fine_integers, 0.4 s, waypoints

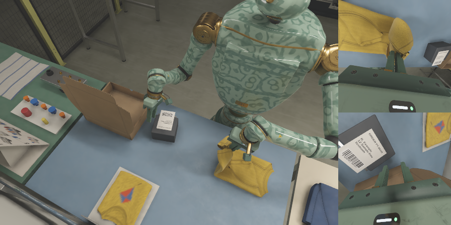R 371 -370 147, 40 0 -92, 92 -1 40, 34. L 375 29 173, 0 -25 -97, -1 -97 25, 4. Base. Camera 854 -15 1060, -49 -26 -83, -43 90 -3
37106,-36953,14671,20048,19804,4192,3403,37455,2904,17341,28875,-94,7,420,0,0,0

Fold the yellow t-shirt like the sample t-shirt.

37110,-36974,14663,20162,19856,4145,3403,37470,3121,17305,28868,-89,-18,586,33,-3,0
